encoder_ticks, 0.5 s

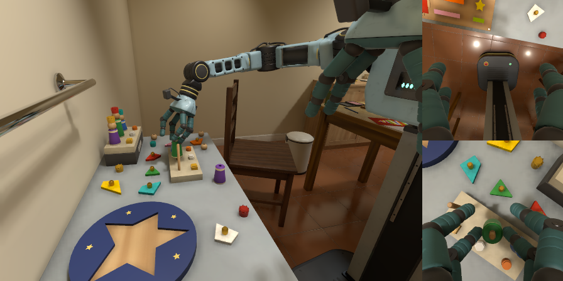R joints 67 75 -75 87 93 -54 73, 564 -420 115, 45 21 -87, 42 -91 0, 42, tips 19 -29 131, 19 29 131, -19 21 134, -19 -22 133. L joints 107 27 -86 98 -73 99 -17, 432 58 296, 0 0 -100, 0 -100 0, 112, tips 19 66 131, 19 -66 131, -19 -66 131, -19 66 131. Torso joints 624. Base. Camera 700 203 368, -37 -84 -39, -92 39 2
2809,2904,1196,3033,3108,1439,2874,42,19,-29,131,19,29,131,-19,21,134,-19,-22,133,3270,2357,1068,3161,1218,3178,1851,112,19,66,131,19,-66,131,-19,-66,131,-19,66,131,624,0,0,2048

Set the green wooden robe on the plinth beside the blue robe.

2787,2897,1190,3025,3104,1467,2869,42,19,-29,131,19,29,131,-19,22,133,-19,-20,133,3270,2357,1068,3161,1218,3178,1851,112,19,66,131,19,-66,131,-19,-66,131,-19,66,131,624,0,0,2048
